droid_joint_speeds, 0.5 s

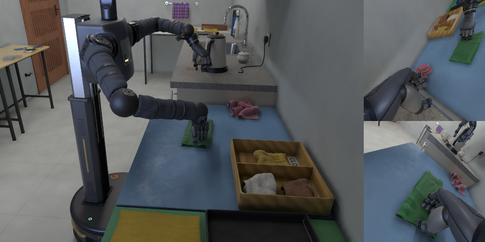R joints 60 53 -83 93 107 -52 -66, 474 -179 20, 0 3 -100, 0 100 3, 31, tips 15 24 125, 21 70 125, 4 70 125, -12 71 122, -27 72 110. L joints 95 82 -94 128 80 -55 20, 447 272 223, 0 0 -100, -86 51 0, 29, tips 15 -25 124, 21 -69 126, 4 -69 125, -13 -70 121, -27 -72 110. Torso joints 690. Base. Camera 558 -1333 670, -11 89 -43, 99 14 2

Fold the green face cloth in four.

[0.00, 0.00, 0.00, 0.00, 0.00, 0.00, 0.00, 1.00, 0.005, 0.063, -0.018, 0.000, -0.031, -0.008, 0.000, -0.016, -0.005, 0.000, -0.012, 0.000, 0.000, -0.012, 0.000, 0.00, 0.00, 0.00, 0.00, 0.00, 0.00, 0.00, 0.70, 0.000, 0.000, 0.000, 0.000, 0.000, 0.000, 0.000, 0.000, 0.000, 0.000, 0.000, 0.000, 0.000, 0.000, 0.000, 0.000, 0.000, 0.000, 0.000]
